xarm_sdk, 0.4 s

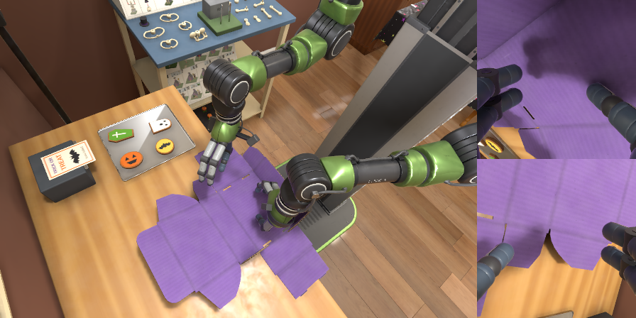R 507 -106 902, 50 40 -77, 70 34 63, 78, tips 0 -47 146, 12 48 147, -12 48 147. L 425 9 814, -6 -45 -89, 57 72 -40, 57, tips 0 36 146, 12 -38 146, -12 -38 146. Base. Camera 680 145 1486, -36 -37 -86, -82 56 11
right.set_servo_cartesian([506.9, -105.7, 901.7, 140.7, -6.6, 121.1])
right.set_gripper_position(526)
right.move_thumb(0.0, -47.4, 145.6)
right.move_index(11.5, 47.7, 146.8)
right.move_middle(-11.5, 47.7, 146.8)
left.set_servo_cartesian([424.5, 9.5, 814.2, -155.9, 12.5, 147.1])
left.set_gripper_position(382)
left.move_thumb(0.0, 35.8, 145.6)
left.move_index(11.5, -37.9, 146.4)
left.move_middle(-11.5, -37.9, 146.4)
base.move(0.0, 0.0, 0.0)

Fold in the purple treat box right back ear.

right.set_servo_cartesian([523.6, -147.6, 902.8, 135.7, -0.8, 152.3])
right.set_gripper_position(551)
right.move_thumb(0.0, -50.1, 145.6)
right.move_index(11.5, 49.6, 146.8)
right.move_middle(-11.5, 48.7, 146.8)
left.set_servo_cartesian([422.1, 9.1, 803.8, -154.4, 11.9, 147.3])
left.set_gripper_position(527)
left.move_thumb(0.0, 56.8, 145.6)
left.move_index(11.5, -37.7, 146.5)
left.move_middle(-11.5, -37.7, 146.5)
base.move(0.1, 0.1, 0.0)
